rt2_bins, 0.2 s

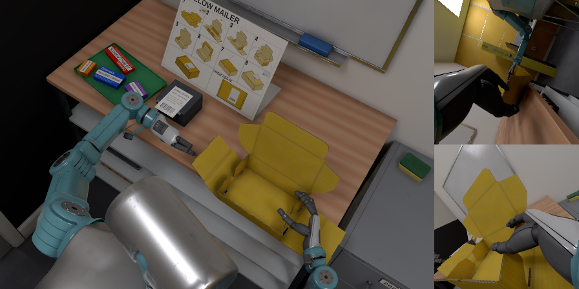R 551 -84 830, 14 98 -12, 98 -12 15, 64, tips 26 26 127, 21 103 125, 9 108 125. L 542 265 840, 32 -60 -73, 29 80 -53, 25, tips 15 -19 125, 15 -74 125, 6 -44 74. Base. Camera -50 -183 1991, 48 28 -83, 56 -83 4

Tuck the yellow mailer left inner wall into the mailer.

0 128 128 128 128 128 128 68 128 128 128 128 128 128 128 128 128 127 113 123 128 128 128 189 128 128 128 128 128 128 128 128 128 128 128 128
